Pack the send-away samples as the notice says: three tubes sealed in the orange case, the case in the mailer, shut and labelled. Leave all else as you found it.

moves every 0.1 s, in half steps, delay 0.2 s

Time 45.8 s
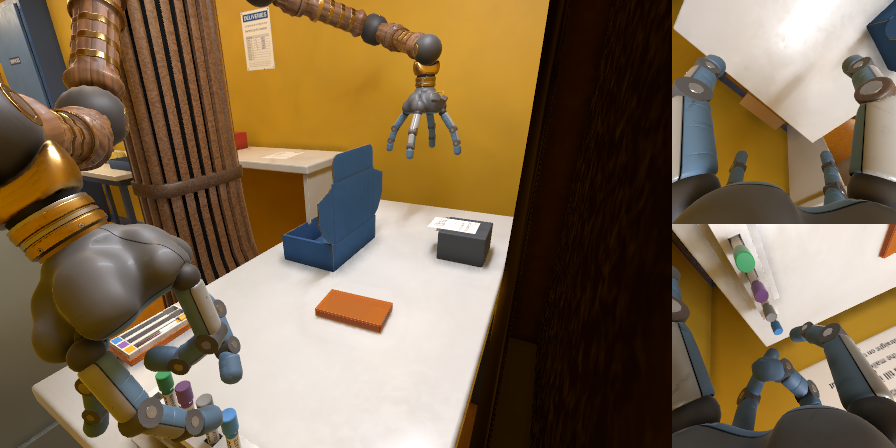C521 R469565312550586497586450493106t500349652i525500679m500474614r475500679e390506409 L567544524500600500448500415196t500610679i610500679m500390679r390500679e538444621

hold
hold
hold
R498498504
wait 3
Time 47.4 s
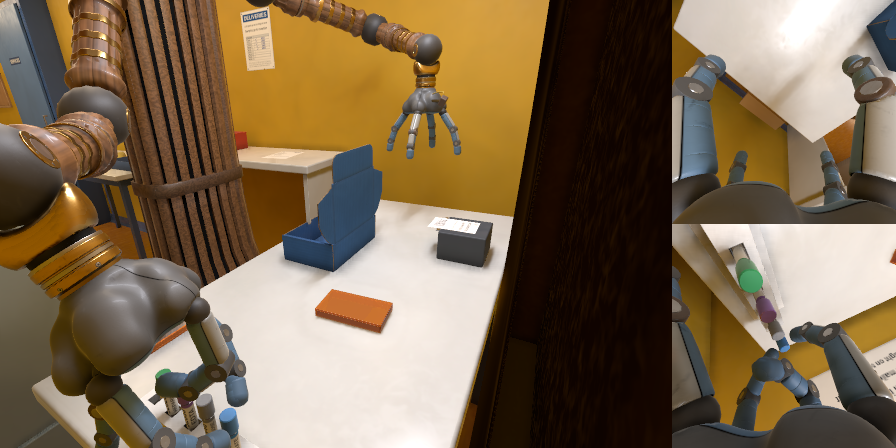C521 R469574312550587497586450494106t500349652i525500679m500474614r475500679e391506410 L567544524500600500448500415196t500610679i610500679m500390679r390500679e538444621

hold
Ri495500500r505500500
hold
Ri495500500r505500500
Ri495500500r505500500
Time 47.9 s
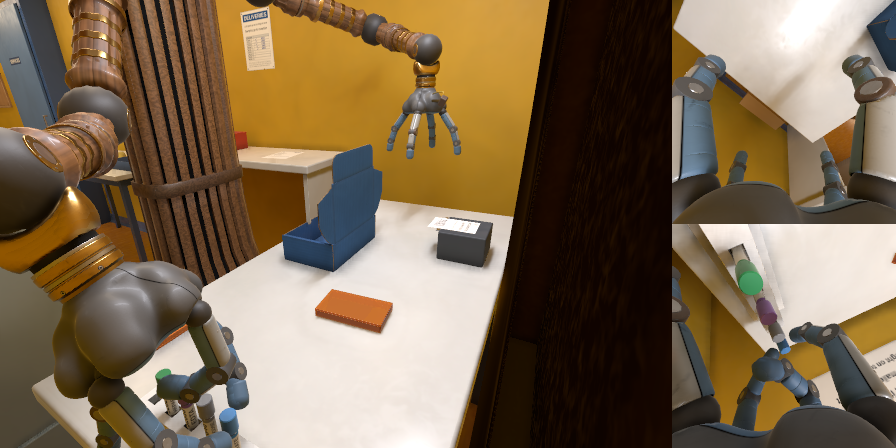C521 R469574312550587497586450493106t500349652i523500679m500474614r477500679e391506410 L567544524500600500448500415196t500610679i610500679m500390679r390500679e538444621

Ri495500500r505500500
Ri495500500r505500500
Ri494500499r505500500
Rr505500500
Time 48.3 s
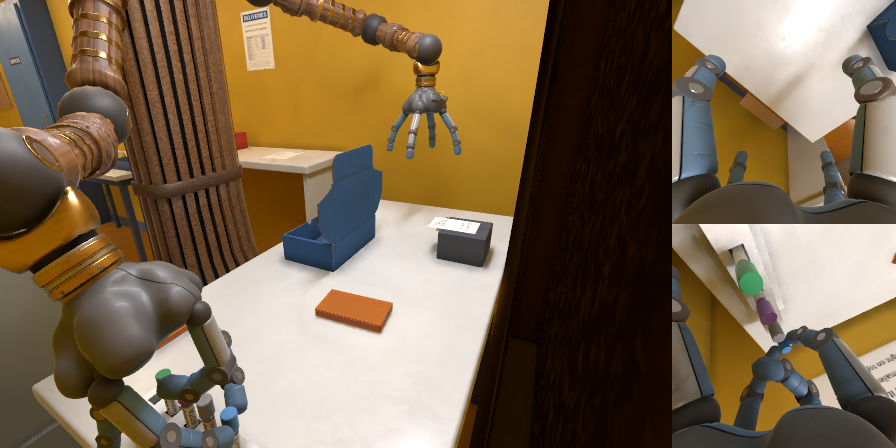C521 R469574312550587497586450493106t500349652i517500680m500474614r483500679e391506410 L567544524500600500448500415196t500610679i610500679m500390679r390500679e538444621

Ri494499499r505500499
Ri493499498r507500498
Rr507500497
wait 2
Re511500501
Re520500505
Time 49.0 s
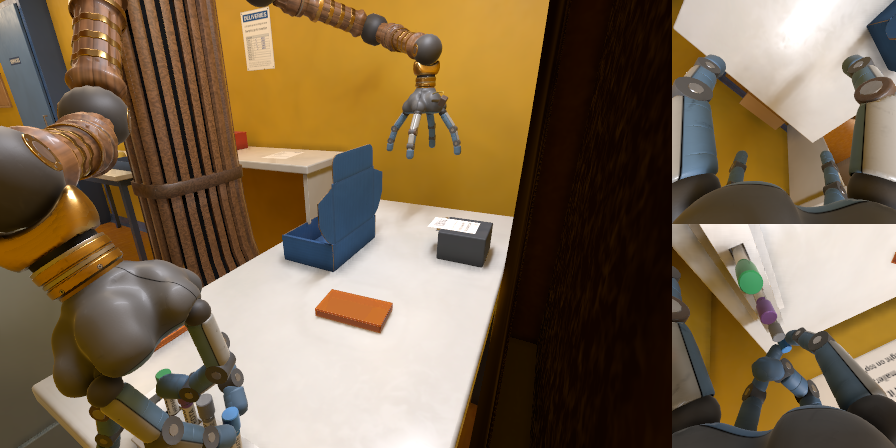C521 R469574312550587496586450493106t500349652i516500681m500474614r484500681e391506410 L567544524500600500448500415196t500610679i610500679m500390679r390500679e538444621

Re525500508
Re528498507
Re531498509
Re528496507
